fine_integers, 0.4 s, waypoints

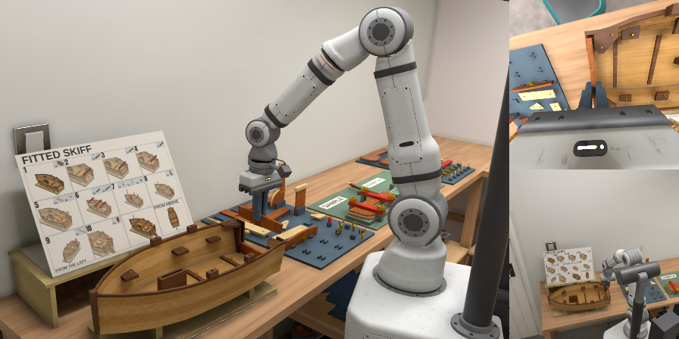R 447 -41 188, 0 0 -100, 43 90 0, 6. Camera 46 1097 698, 33 -89 -30, -93 -36 4
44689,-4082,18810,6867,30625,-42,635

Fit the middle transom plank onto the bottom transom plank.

44828,-3889,17978,6637,30691,81,36
